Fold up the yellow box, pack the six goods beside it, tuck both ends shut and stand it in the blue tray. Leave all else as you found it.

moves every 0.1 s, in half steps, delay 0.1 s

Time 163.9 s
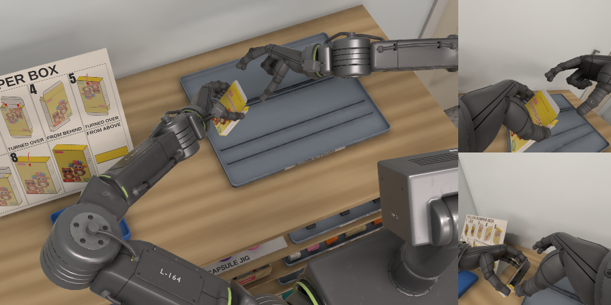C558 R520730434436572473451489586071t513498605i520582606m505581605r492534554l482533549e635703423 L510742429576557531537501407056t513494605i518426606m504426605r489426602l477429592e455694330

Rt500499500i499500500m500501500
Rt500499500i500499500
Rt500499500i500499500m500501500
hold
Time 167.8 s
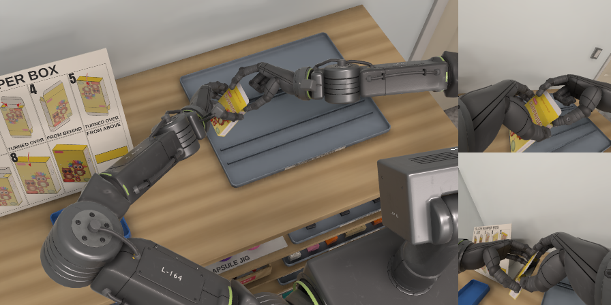C558 R514739431421552467454486588043t513511604i520564606m505567605r492535551l482534546e635721426 L510743429575558530537501407056t513494605i518426606m503426605r489426602l477429592e456693330

R506510501485500536500
R508508502491500525500
R508508502
R510506502500500502500
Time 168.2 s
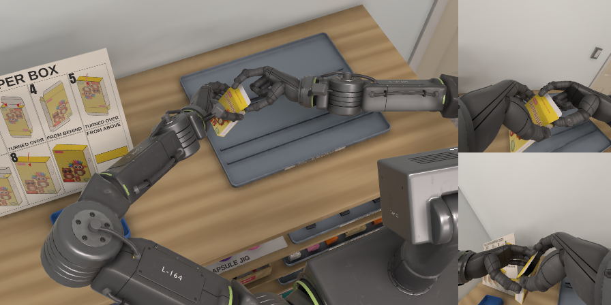C558 R515739431413531463457485589042t514511604i520564606m506567605r492535551l482534546e638737425 L510743429575558530537501407056t513494605i518426606m503426605r489426602l477429592e456693330

R512508502501500494500
R512508502504500489500
R512508502507500485500t499504500i500498500m500497500
R509508504507502483500m499496500e505454505
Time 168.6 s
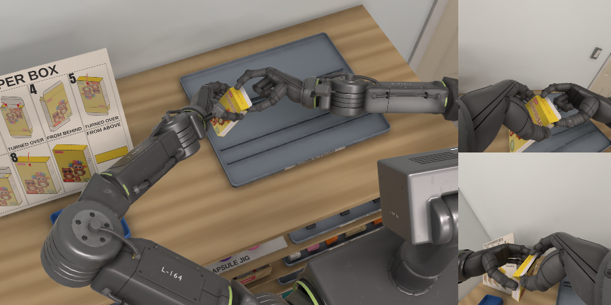C558 R517741432413534463456485589041t513512604i520564606m506567605r492535551l482534546e640735424 L510743429575558530537501407056t513494605i518426606m503426605r489426602l477429592e456693330

R507506504507502483500t500501500i500501500m499498500r500498503l500499504
R504502499
hold
Rr500500502
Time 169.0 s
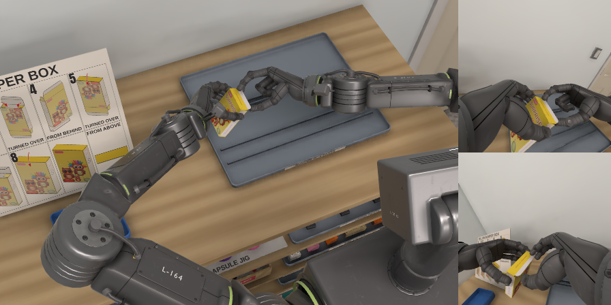C558 R518742433416542465456485588038t513514604i520565606m505565605r492533554l482533549e640730425 L510742429575558530537501407055t513494605i518426606m504426605r489427602l477429592e456693330

hold
hold
hold
hold
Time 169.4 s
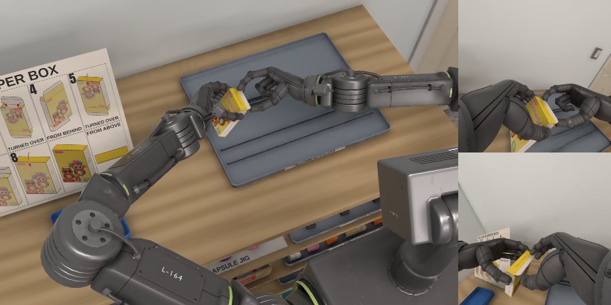C558 R518742433416542465456485588039t513514604i520565606m505565605r492533555l482533550e640729425 L510743429575558530537501407055t513494605i518426606m504426605r489427602l477429592e456693330

R502500498
hold
hold
hold
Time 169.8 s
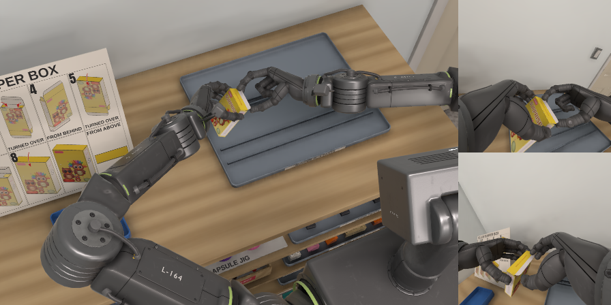C558 R518743433416542465455485588039t513514604i520565606m505565605r492533555l482533550e640729425 L510743429575558530537501407055t513494605i518426606m504426605r489427602l477429592e456693330

hold
hold
hold
hold
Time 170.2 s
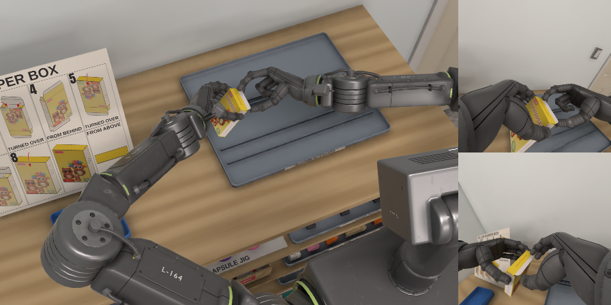C558 R518743433416542465455485588039t513514604i520565606m505565605r492533555l482533550e640729425 L510743429575558530537501407055t513494605i518426606m504426605r489427602l477429592e456693330

R508492500500500502500
R514486503499498506500t500502500i500496500m500498500
R520474504506496511500t500504500i500494500m500495500
R522468504515492517500t500504500
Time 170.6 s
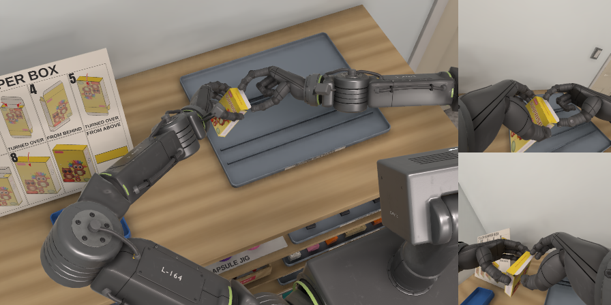C558 R519742433416541465455485588038t513514604i520565606m505565605r492533555l482533550e641729425 L510743429575558530537501407055t513494605i518426606m504426605r489427602l477429592e456693330

R516470503530486522500t500504500i500494500m500495500
R506478501546480525500t500503500i500494500m500495500
R500484498558476528500t500503500i500494500m500495500
R496488497562476529500t500503500i500494500m500495500
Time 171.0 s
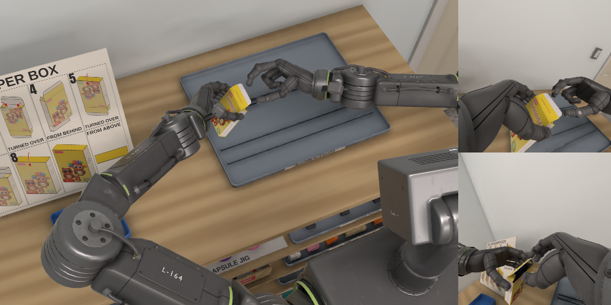C558 R522737434414537464452467581027t513519604i520557606m505558605r492533555l482533550e645733423 L510742429575558530537501407055t513494605i518426606m504426605r489427602l477429592e456693330

R496488497564474529500t500504500i500494500m500495500
R496488497562474529500i500494499m500495500
R497486495562474529500t499504500m500495500
R497486495562476529500t499504500i500498500m500495500
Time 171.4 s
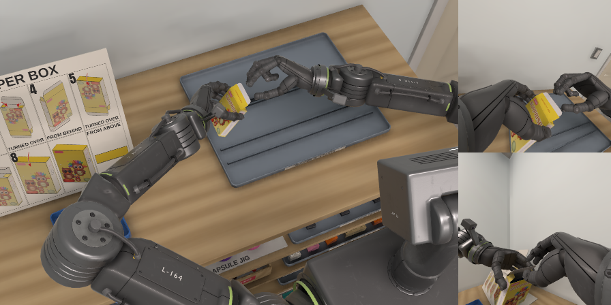C558 R521735434414535464450433554016t513522604i520550606m505552605r492533555l482533550e642742422 L510743429575558530537501407055t513494605i518426606m504426605r489427602l477429592e456693330

R497486495564476529500t500504500
R496486497562476529500t500504500
R496488497562474529500t500504500
R495488495558476526500t500501500
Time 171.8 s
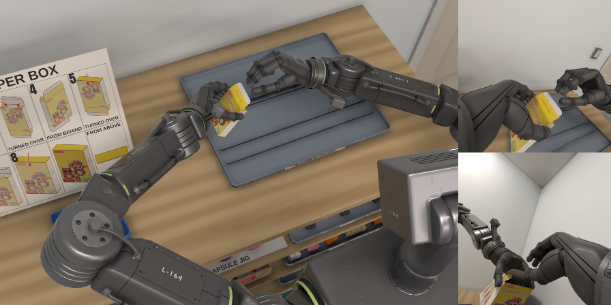C558 R520732433413533464458411518008t513527604i520548606m505547605r492533555l482533550e636747422 L510743429575558530537501407055t513494605i518426606m504426605r489427602l477429592e456693330

R487492491543482519500t500505499i499497499m500497499r500501499l500500499
R482496490524490511500t500502500i499500500m500501500r500501500l501500500
R484498491t500504499i499498499m500499499
Rt500500501i500501500m500502500r500500501
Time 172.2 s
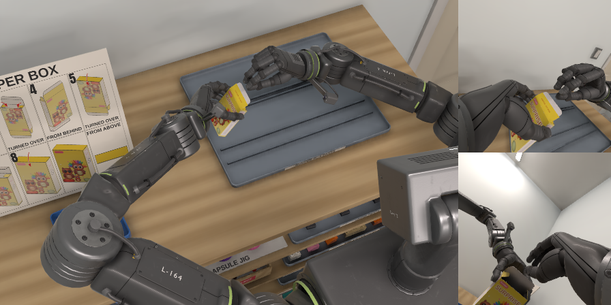C558 R518731433413532463470405488003t513531604i520546605m505546605r492534555l482533550e629748424 L510743429575558530537501407055t514494605i518426606m504426605r489427602l477429592e456693330

hold
Rm500501501
hold
hold
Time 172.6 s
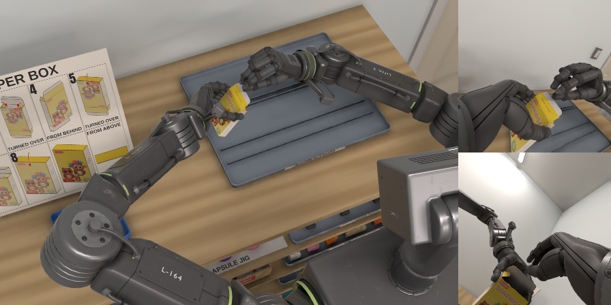C558 R517731432413532463471405487004t513531605i520547605m505548605r492534556l483533550e628748424 L510742429575558530537501407055t514494605i518426606m504426605r489427602l477429592e456693330

hold
hold
hold
hold
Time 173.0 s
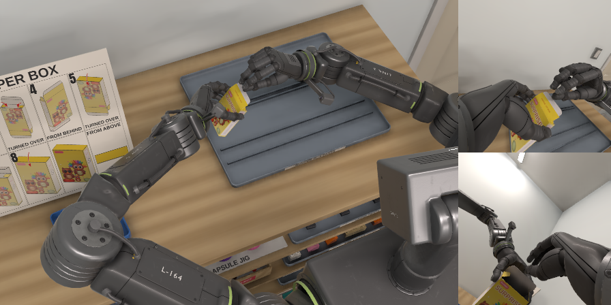C558 R517731432413532463470405487004t513531605i520547605m505548605r492534556l483533550e628748424 L510743429575558530537501407055t514494605i518426606m504426605r489427602l477429592e456693330

Lt499478497r501504500l500501500
hold
hold
hold
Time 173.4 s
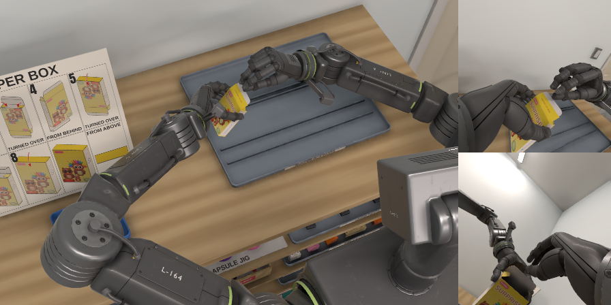C558 R517731432413532463470405487004t513531605i520547605m505548605r492534556l483533550e628748424 L510743429575558530537501407056t513494605i518426606m504426605r490426602l477430592e456693330

hold
hold
hold
hold
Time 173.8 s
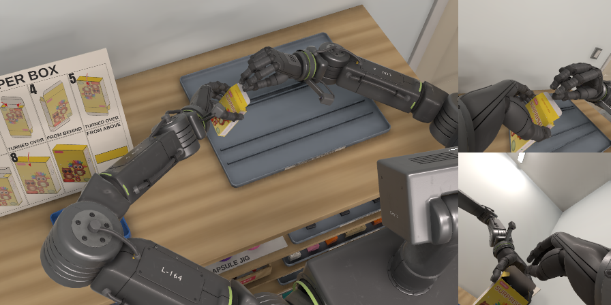C558 R517731432413532463470405487004t513531605i520547605m505548605r492534556l483533550e628748424 L510743429575558530537501407056t513494605i518426606m504426605r490426602l477430592e456693330

hold
hold
hold
hold
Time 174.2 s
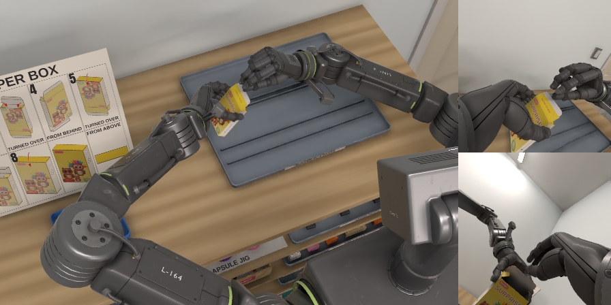C558 R517731432413532463470405487004t513531605i520547605m505548605r492534556l483533550e628748424 L510743429575558530537501407056t513494605i518426606m504426605r490426602l477430592e456693330

hold
hold
hold
hold
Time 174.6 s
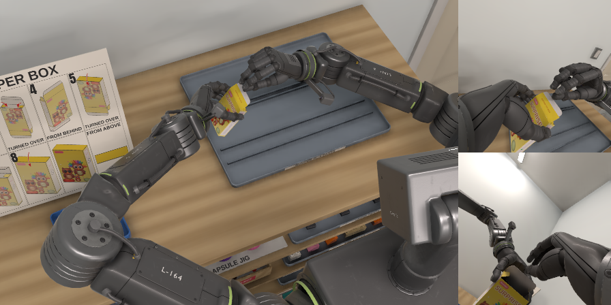C558 R517731432413532463470405487004t513531605i520547605m505548605r492534556l483533550e628748424 L510743429575558530537501407056t513494605i518426606m504426605r490426602l477430592e456693330

hold
hold
R500508500496504499500
R498518500491508496500
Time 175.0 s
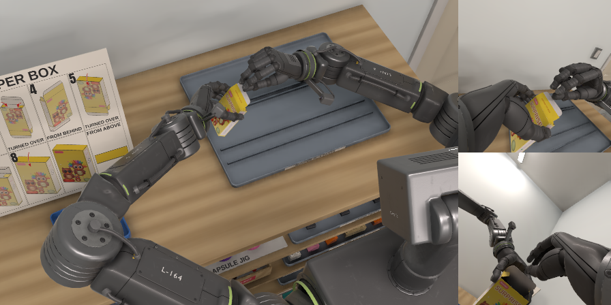C558 R517731432413532463470405487004t513531605i520547605m505548605r492534556l483533550e628748424 L510743429575558530537501407056t513494605i518426606m504426605r490426602l477430592e456693330

R500524500494508489500
R502524500502504482500
R504530499505500483500 Lt501478497m500507500l500501500
R503538496
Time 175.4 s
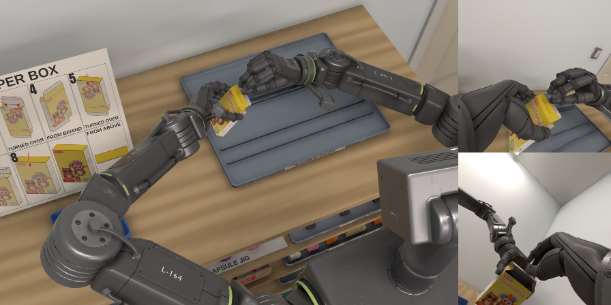C558 R517735433414537466464407490003t513532605i520547605m505548605r492534556l483533550e630747424 L510743429575558530537501407056t512494604i518426606m504426605r490426602l477430592e456693330

R497536493501500494500
R493526495504500493500t500499500
R499512496507500483500
R508502500509498473500
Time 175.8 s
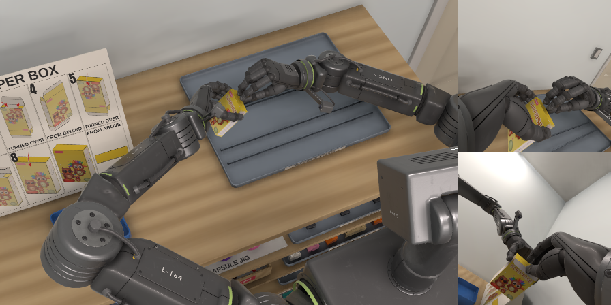C558 R516741432416541466460409489003t513532605i520547605m505548605r492534556l483533550e630748424 L510743429575558530537501407056t513494604i518426606m503426606r490426602l477431592e456693330

R518490504513498466500
R520484504513498464500
R512484502512498470500
R502486500509500477500
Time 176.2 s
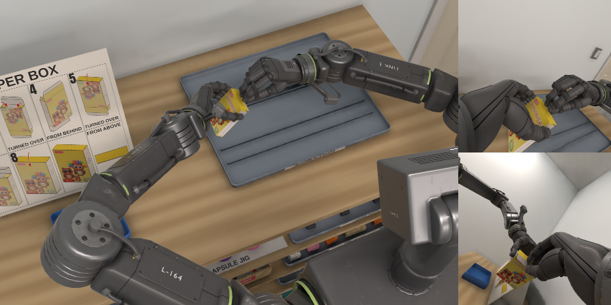C558 R519741433426560469443420482004t513531605i520547605m505548605r492534556l483533550e632734426 L510742429575558530537501407056t513494604i518426606m503426606r490426602l477431592e456693330

R493490496504500491500
R489492496500500502500
R491494494494500519500
R493494495490502531500
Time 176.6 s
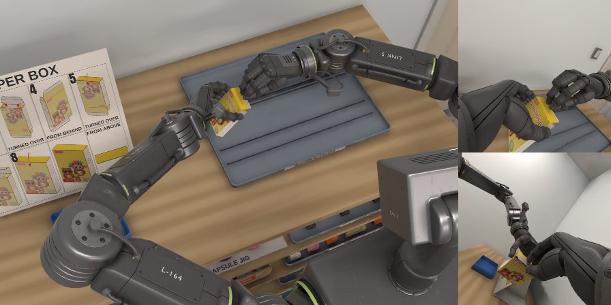C558 R518739433429564470439423480004t513531605i520547605m505548605r492534556l483533550e631732427 L510743429575558530537501407056t513494604i518426606m503426606r490427602l477431592e456693330

R495498495487502534500
R495500497488502530500
R495502497
R493502495499500506500t500502499 Lt502477497m500507499r499504500l500499500
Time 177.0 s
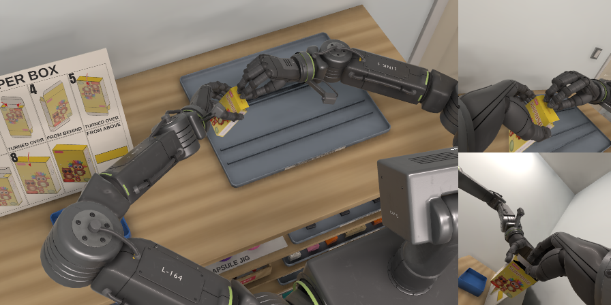C558 R516739432420550467452413486005t513530605i520547605m505548605r492534556l483533550e630741425 L510742429575558530537501407056t513494604i518426606m503426606r490427602l477431592e456693330

R491502492504500489500
R491502492509498475500
R493502495510498469500
R495504495512498470500
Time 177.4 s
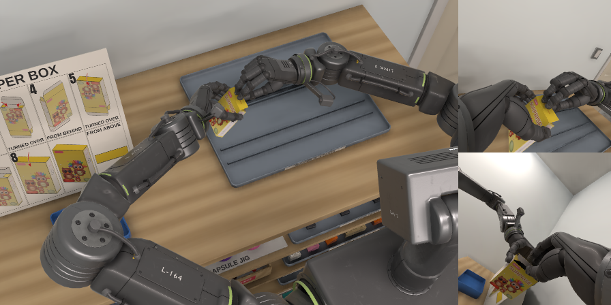C558 R515739432421552467450415485004t512531604i520547605m505548605r492534556l483533550e629740426 L509743429575558530537501407055t513494604i517426606m503426605r489427602l477430592e456693330

R499504496508500479500
R503504496t500502500
R505506497
R504506499t500503500
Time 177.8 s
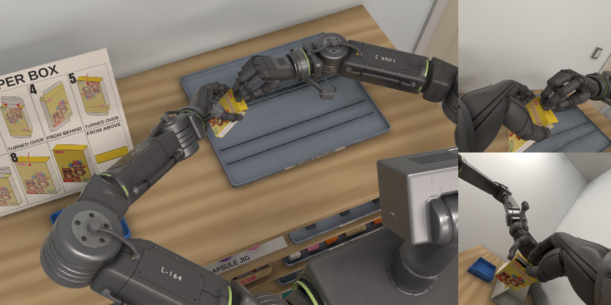C558 R515740432429564470439423481005t512530604i520547605m505548605r492534556l483533550e629732427 L509743429575558530537501407055t513494604i517426606m503426605r489427602l477430592e456693330

R506508499499500504500
R510506500498500508500i501500500m500497499
R512498500500500500500
R512486502505500487500t501500499i500502500m500498499
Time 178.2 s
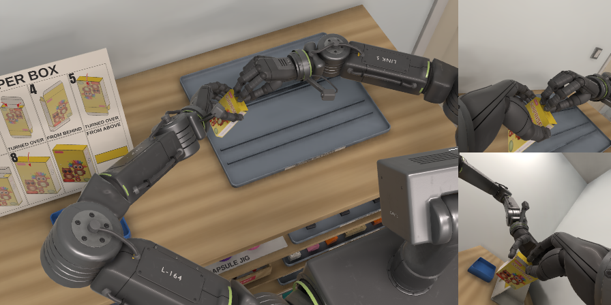C558 R516741432428562470441422481006t512531605i520548605m505550606r492534556l483533550e630733427 L510743429575558530537501407055t513494604i517426606m503426605r489427602l477430592e456693330

R504474501509498473500t500492499i500508500m500507499
R498470498513498466500t500485500i500513500m500514500
R495474497513498466500t500486500i500512500m500514500
R495480497512500470500
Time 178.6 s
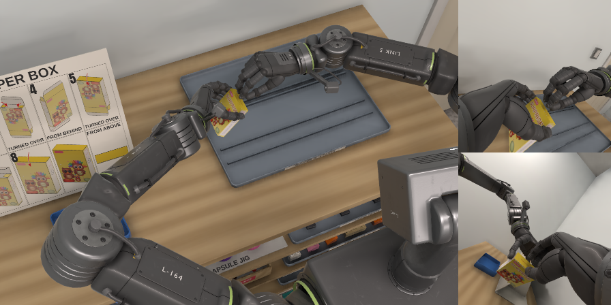C558 R517738433436571472432430478016t513526604i520555605m505554605r492534556l483533550e629725427 L510742429575558530537501407055t514494605i517426606m503426605r489427602l477430592e456693330

R498488498508500481500
R500492498504500491500t500498500 Lt499477497r501504500l500501500
hold
R502498498
